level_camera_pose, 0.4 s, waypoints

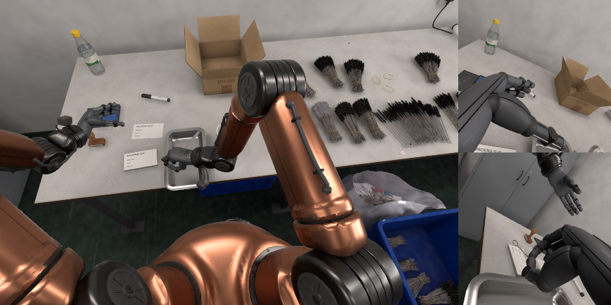R -198 691 342, -53 85 -5, -80 -48 37, 0, tips 15 32 90, 16 42 91, 5 38 53, -8 36 46. L -337 546 447, 85 30 44, 50 -16 -85, 81, tips 13 10 103, 18 -89 104, 3 -89 105, -11 -90 102. Camera 809, 0 87 50, 100 0 0
R450673336447585495420452537000t500500500i500500500m500500500r500500500 L416636362585530544550484415081t500500500i500500500m500500500r500500500

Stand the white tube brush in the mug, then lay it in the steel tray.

R451677336447585494419452534000t501504498i501496498 L416637362
